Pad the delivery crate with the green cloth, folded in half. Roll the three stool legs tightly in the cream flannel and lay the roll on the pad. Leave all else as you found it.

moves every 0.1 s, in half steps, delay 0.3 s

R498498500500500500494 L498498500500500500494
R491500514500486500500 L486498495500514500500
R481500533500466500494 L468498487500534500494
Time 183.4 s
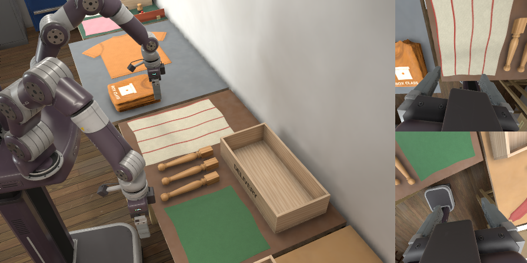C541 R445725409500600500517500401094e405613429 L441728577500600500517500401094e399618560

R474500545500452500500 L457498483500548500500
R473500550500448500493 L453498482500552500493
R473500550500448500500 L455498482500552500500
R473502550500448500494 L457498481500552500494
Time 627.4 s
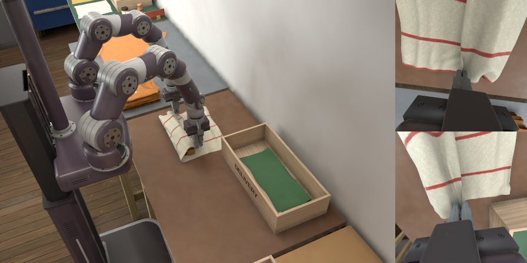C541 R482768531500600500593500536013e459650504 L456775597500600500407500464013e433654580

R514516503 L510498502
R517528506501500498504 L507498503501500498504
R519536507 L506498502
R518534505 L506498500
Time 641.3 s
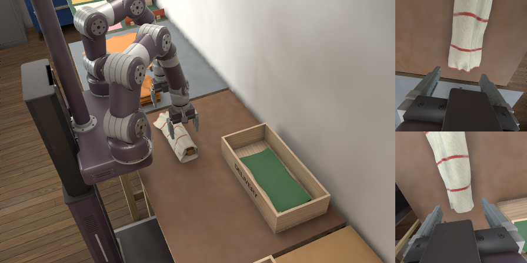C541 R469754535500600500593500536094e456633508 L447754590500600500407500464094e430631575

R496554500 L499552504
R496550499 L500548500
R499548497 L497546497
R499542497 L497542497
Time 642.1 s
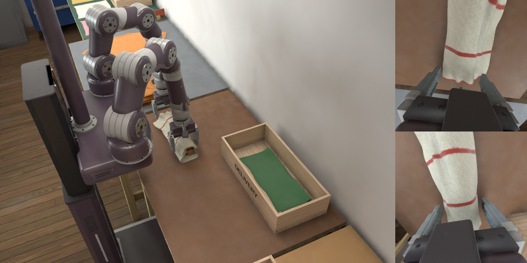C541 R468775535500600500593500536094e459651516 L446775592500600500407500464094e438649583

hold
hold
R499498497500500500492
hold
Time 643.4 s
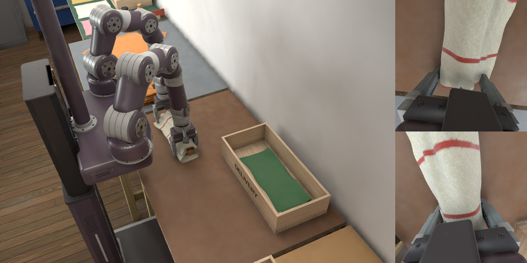C541 R468780535500600500593500536086e460655518 L447779592500600500407500464094e438653583

hold
hold
hold
hold
hold
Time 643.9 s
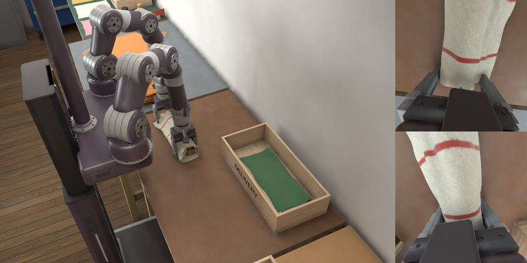C541 R468780535500600500593500536076e460655518 L447779592500600500407500464094e438653583

R499498497500500500497
hold
R499500497500500500497
hold
R499500497501500498497
Re499500502 Le489504489
hold
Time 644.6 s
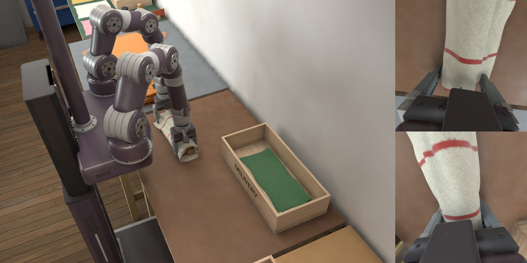C541 R468780535500600500593500536072e460655518 L447779592500600500407500464094e438653583

L499498497
hold
hold
hold
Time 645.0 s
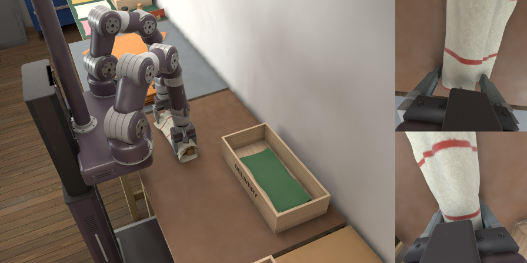C541 R468780535500600500593500536071e460655518 L447779592500600500407500464094e437653582

hold
hold
hold
R499500497500500500497
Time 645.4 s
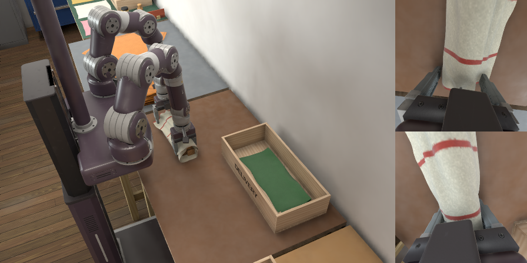C541 R468780535500600500593500536071e460655518 L447779592500600500407500464094e437653582

hold
hold
hold
hold
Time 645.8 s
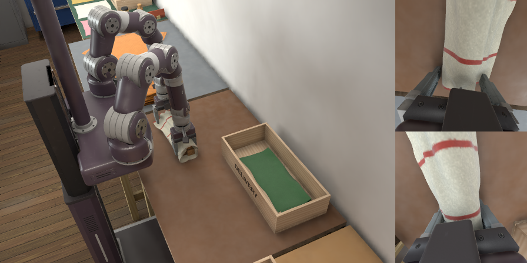C541 R468780535500600500593500536070e460655518 L446779591500600500407500464094e437653582

hold
hold
hold
hold
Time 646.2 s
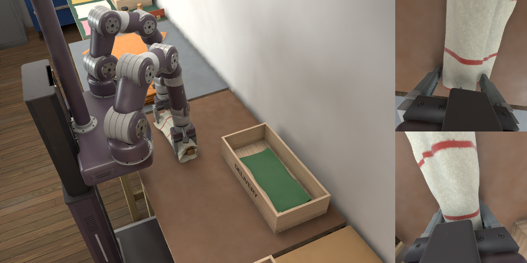C541 R468780535500600500593500536070e460655518 L447779592500600500407500464094e437653582

hold
hold
hold
hold
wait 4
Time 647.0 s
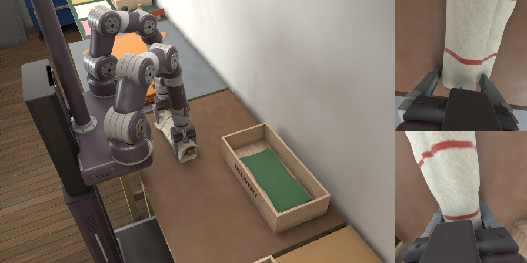C541 R468780535500600500593500536070e460655518 L447779592500600500407500464094e437653582

hold
hold
hold
hold
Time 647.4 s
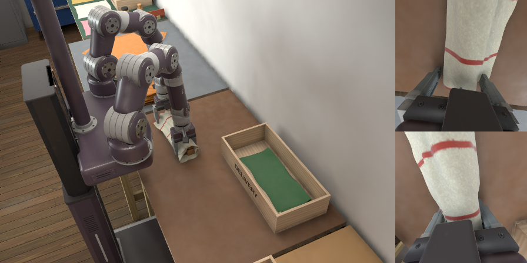C541 R468780535500600500593500536070e460655518 L447779592500600500407500464094e437653582

hold
hold
hold
hold
hold
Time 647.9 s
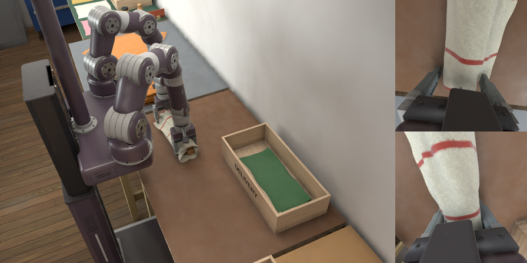C541 R468780535500600500593500536070e460655518 L447779592500600500407500464094e437653582

hold
hold
hold
hold
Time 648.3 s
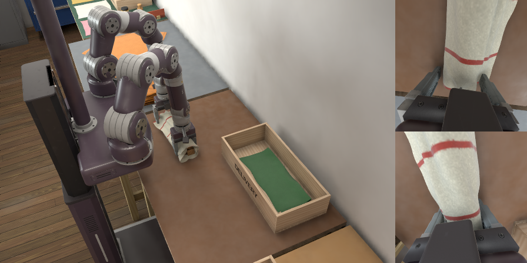C541 R468780535500600500593500536070e460655518 L447779592500600500407500464094e437653582

hold
hold
hold
hold
hold
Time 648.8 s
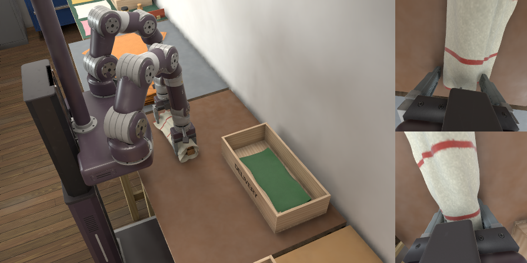C541 R468780535500600500593500536070e460655518 L447779592500600500407500464094e437653582

hold
L499498497500500500491
L499500497500500500482
hold
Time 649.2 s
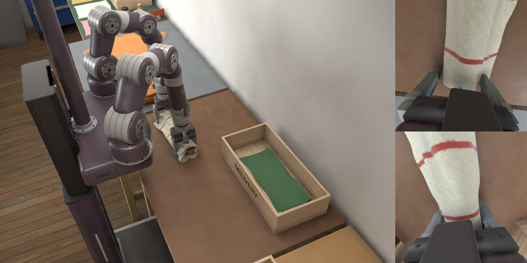C541 R468780535500600500593500536069e460655518 L447779592500600500407500464094e437653582

hold
L497498497500500500490
hold
L500498496
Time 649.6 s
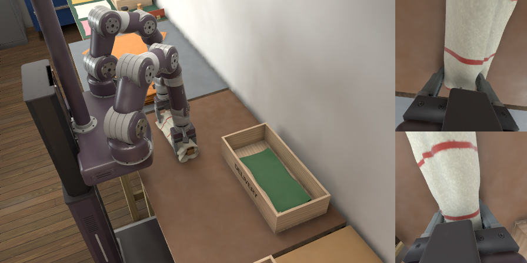C541 R468780535500600500593500536069e460655518 L447779591500600500407500464076e437653582

R499500497
hold
hold
L499498497503500499490
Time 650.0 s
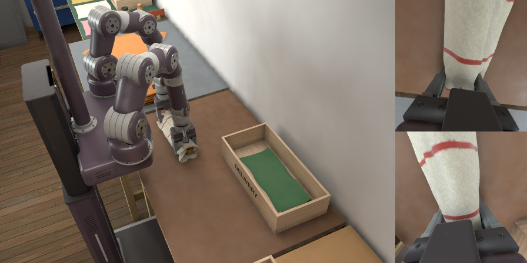C541 R468780535500600500593500536069e460655518 L446779591500600499407500464066e437653582

hold
L499498497500500500500
hold
L499498497500500500490
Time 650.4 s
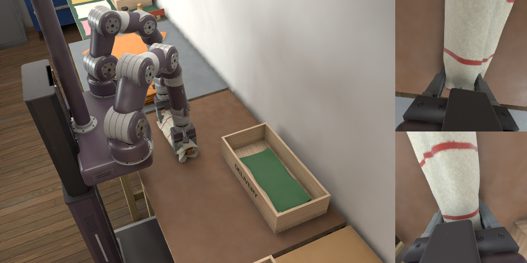C541 R468780535500600500593500536069e460655518 L446779591500600500407500464056e437653582

hold
hold
hold
L501498498500500500490
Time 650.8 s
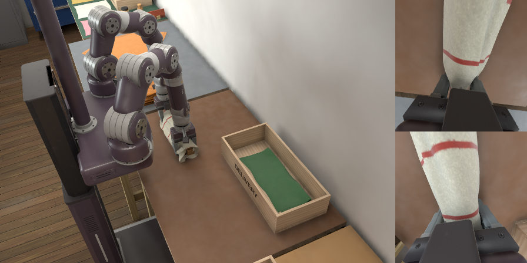C541 R468780535500600500593500536069e460655518 L446779591500600500407500464046e437653582

hold
L500500496
hold
L499498497500500500490
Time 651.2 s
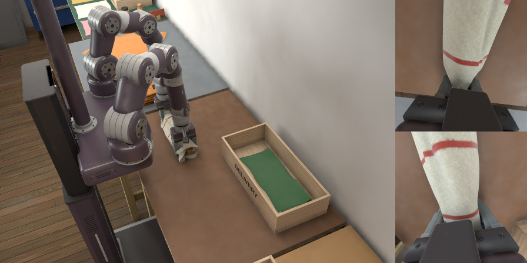C541 R468780535500600500593500536070e460655518 L446779591500600500407500464036e437653582

L499498497
hold
hold
L499498497501498498490
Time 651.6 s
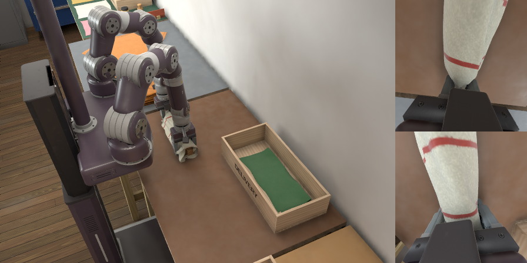C541 R468780535500600500593500536069e460655518 L446779591500600500407500464027e437653582

L500498496
L500500496500500500500
hold
hold
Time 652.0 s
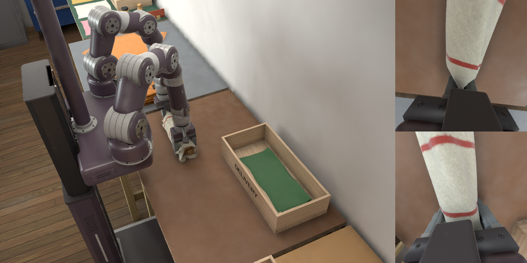C541 R468780535500600500593500536069e460655518 L446779591500600500407500463018e437653581

hold
hold
L501498498500500500494
hold
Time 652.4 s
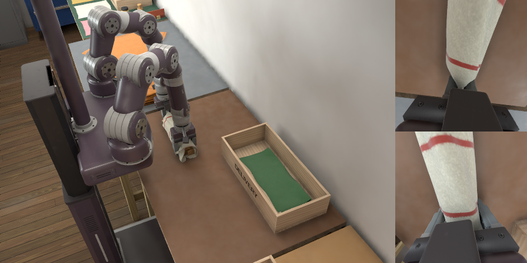C541 R468780535500600500593500536069e460655518 L446779591500600500407500464018e437653582

hold
L499500497503500499495
hold
L501500498500500500497
hold
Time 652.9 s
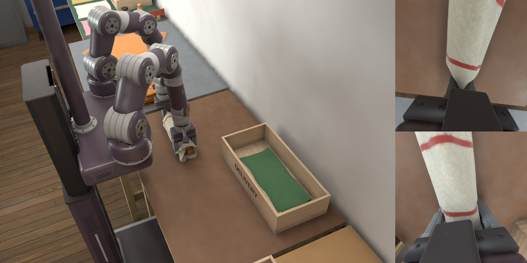C541 R468780535500600500593500536069e460655518 L446779591500600500407500464011e437653582

L501502498500500500497
hold
L499500497501500498497
hold
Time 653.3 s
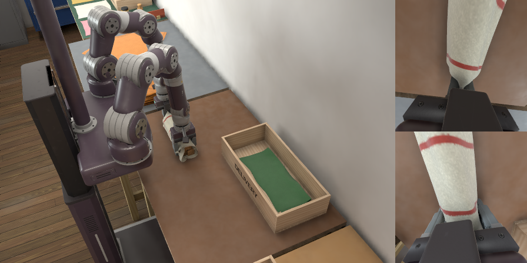C541 R468780535501600500593499536069e460655518 L446779590500600500407500464010e437653582

hold
hold
hold
hold
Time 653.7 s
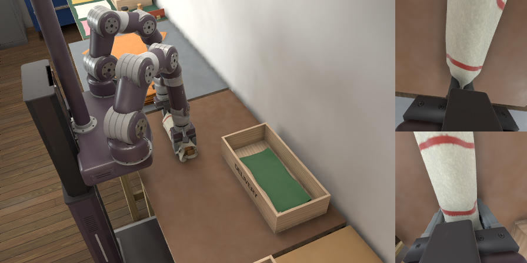C541 R468780535500600500593500536069e460655518 L446779590500600500407500464009e437653581

hold
hold
hold
hold
hold
